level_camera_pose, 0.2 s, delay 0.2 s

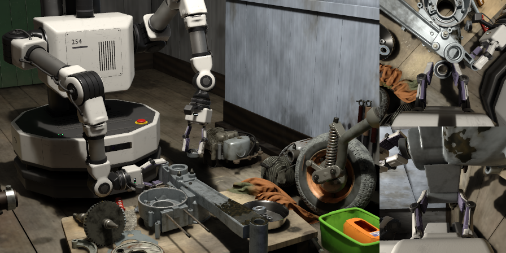R -99 731 1854, 88 -1 47, 0 100 0, 61. L 6 632 1804, -17 95 -28, -90 -3 44, 42. Camera 891, 0 30 96, 100 1 0
R475683713588499547500600500061 L501658701483595472410497544042

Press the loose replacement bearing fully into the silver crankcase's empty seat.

R475683713588500547500600500050 L489664697482595474410496544028
